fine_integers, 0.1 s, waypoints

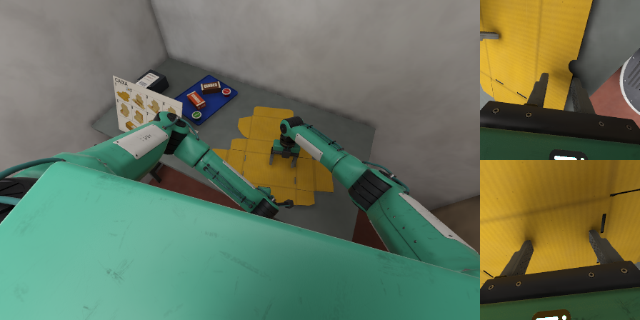R 587 -51 17, -27 -3 -96, 13 -99 0, 89. L 399 5 28, 50 7 -86, -86 -12 -50, 36. Base. Camera 116 19 817, 47 13 -87, 27 -96 0
58696,-5092,1686,30883,2023,-4306,8914,39867,492,2799,-20374,17776,-4837,3634,0,0,0

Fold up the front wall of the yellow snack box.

58083,-5399,290,30913,2077,-4538,8832,41591,730,5828,-20370,17758,-4857,3600,-18,-55,3
